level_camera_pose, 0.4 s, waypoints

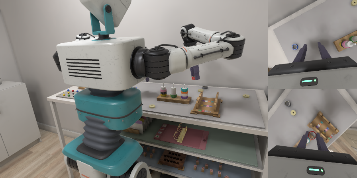R 325 309 1007, 18 98 2, 13 0 -99, 36. L 41 363 1222, 26 93 24, 69 0 -72, 51. Base. Camera 476, -3 33 94, 100 9 0
R581577502518598502513500401036 L510591555526593524569500428051 B500500500

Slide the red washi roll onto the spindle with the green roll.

R559575512517599502513500401033 L495601573526594524569500428054
